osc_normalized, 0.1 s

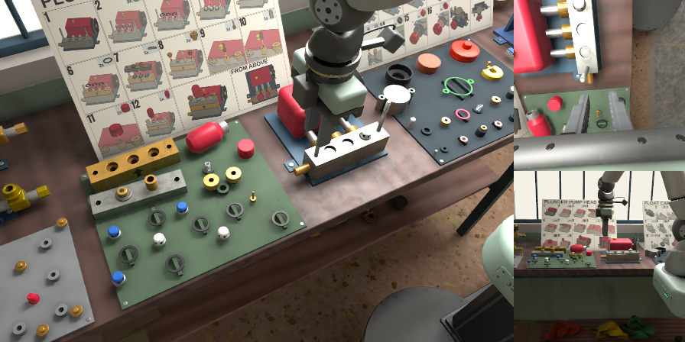R 304 -334 146, 0 0 -100, 0 100 0, 25. Camera 587 5 621, -28 -53 -80, -89 45 1

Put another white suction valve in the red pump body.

[0.135, 0.022, -0.042, 0.000, 0.000, 0.000, 0.54]
